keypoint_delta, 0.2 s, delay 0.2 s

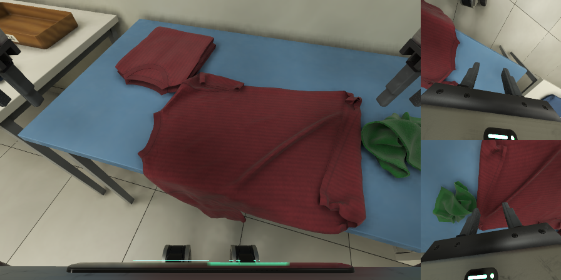R 340 237 249, 0 100 0, -100 0 0, 50. L -340 238 249, 0 100 0, -100 0 0, 50. Base. Head 0 56. Camera 1259, 0 83 56, 100 0 0

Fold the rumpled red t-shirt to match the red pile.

R500500500500500500500500500 L499500500 B500500629 E500500
